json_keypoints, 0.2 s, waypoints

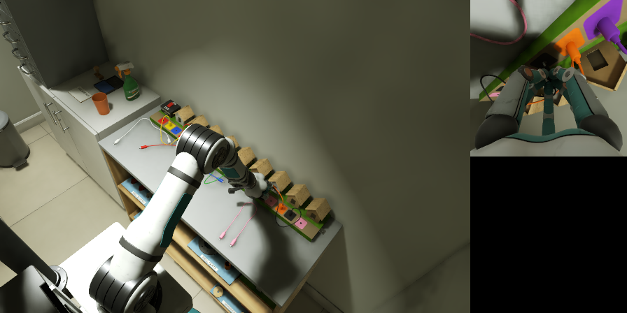R 715 52 66, 56 -15 -81, 82 -6 57, 11, tips 0 -14 146, 12 -4 147, 8 11 147, -8 11 147, -13 -4 147. Base. Camera 16 -319 1203, 51 39 -77, 66 -75 6
{"arm": {"points": [648.3, 70.5, 163.3, 702.8, 52.9, 56.8, 728.1, 51.0, 74.6], "thumb": [0.0, -13.5, 146.4], "index": [12.5, -3.9, 147.1], "middle": [7.8, 11.0, 147.0], "ring": [-8.0, 10.8, 146.9], "little": [-13.1, -4.3, 146.6]}, "base": [0.0, 0.0, 0.000]}

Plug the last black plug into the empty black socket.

{"arm": {"points": [611.5, 78.1, 132.2, 698.2, 55.8, 51.8, 710.5, 55.2, 67.6], "index": [12.2, -3.8, 147.0], "middle": [0.3, 9.8, 144.4], "ring": [-1.6, 9.7, 143.7], "little": [-13.1, -3.9, 146.2]}, "base": [0.0, 0.7, 0.000]}
